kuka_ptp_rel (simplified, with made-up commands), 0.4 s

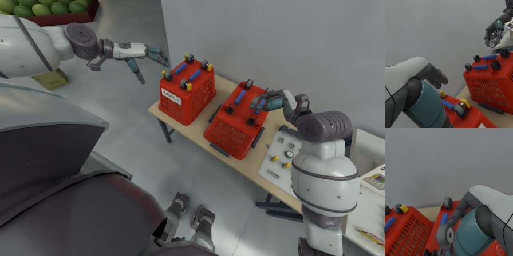R joints 22 27 -17 131 36 -71 67, 579 -47 366, 11 76 -64, 98 -18 -3, 26, tips 21 25 153, 22 87 155, 9 56 79. L joints 84 105 -89 123 140 -25 -63, 481 430 417, 31 -29 -91, -68 60 -42, 119, tips 21 14 152, 30 -130 154, 6 -130 154. Torso joints 553. Base. Camera 107 31 809, 43 23 -87, 47 -88 0

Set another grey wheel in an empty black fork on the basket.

R: PTP_REL {A1 -1.81, A2 -5.70, A3 -4.49, A4 -2.39, A5 -5.52, A6 5.38, A7 -0.39}
R: GRIP(11.1)
L: PTP_REL {A1 -0.03, A2 0.00, A3 0.03, A4 0.03, A5 -0.05, A6 0.02, A7 0.06}
